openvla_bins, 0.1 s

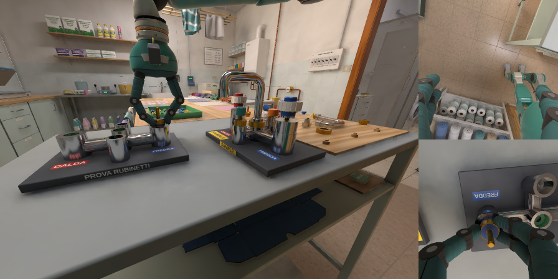R -114 -49 334, -4 94 33, -93 9 -36, 16, tips 0 -17 145, 12 15 146, -12 17 146. L -421 -42 -198, 0 94 34, 79 -21 58, 126, tips 0 75 145, 12 -74 147, -12 -74 147. Base. Head -38 20. Camera 1009, 0 -94 -34

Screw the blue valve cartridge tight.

128 128 128 128 128 128 39 128 127 128 128 129 128 128 129 128 128 128 128 128 128 128 255 128 128 128 128 128 128 128 128 128 128 128 128 128 128
